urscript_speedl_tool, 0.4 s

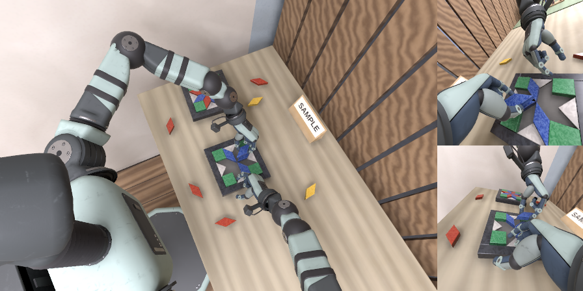R 68 848 197, -59 81 3, 5 0 100, 31, tips 12 9 105, 13 69 105, 6 36 62, -8 34 55. L 88 836 323, -12 93 -35, -94 0 34, 13, tips 13 -21 104, 13 -57 105, 6 -38 53, -8 -36 46. Base. Camera 906, 0 93 37, 100 0 0

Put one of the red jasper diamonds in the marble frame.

speedl(in_tool([0.035, -0.121, 0.028, 0.40, 0.00, -0.54]), a=5) # right
rq_move(156) # right
set_thumb([0.000, 0.000, 0.000]) # right
set_index([0.000, 0.000, 0.000]) # right
set_middle([0.000, 0.000, 0.000]) # right
set_ring([0.000, 0.000, 0.000]) # right
speedl(in_tool([0.121, 0.049, 0.086, -0.04, 0.00, 0.11]), a=5) # left
rq_move(255) # left
set_thumb([0.000, 0.000, 0.000]) # left
set_index([0.000, 0.000, 0.000]) # left
set_middle([0.000, 0.000, 0.000]) # left
set_ring([0.000, 0.000, 0.000]) # left
set_base([0.000, 0.000, 0.000])
